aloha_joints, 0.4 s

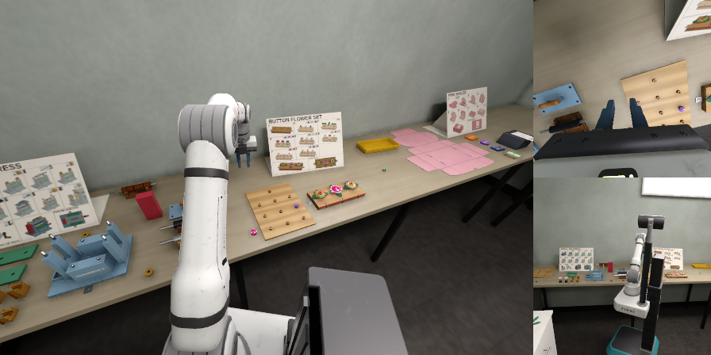R joints 84 37 75 0 68 -10, 121 -623 182, 0 1 -100, -96 -27 0, 26. Torso joints 442. Base. Head -82 39. Camera -68 65 684, 10 -77 -63, -99 -13 0
[1.470, 0.644, 1.311, 0.001, 1.193, -0.172, 0.24, 0.442, 0.000, 0.000, 0.000, -1.440, 0.683]

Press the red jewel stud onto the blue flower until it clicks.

[1.469, 0.643, 1.313, 0.002, 1.193, -0.172, 0.24, 0.442, 0.033, 0.001, 0.100, -1.439, 0.683]
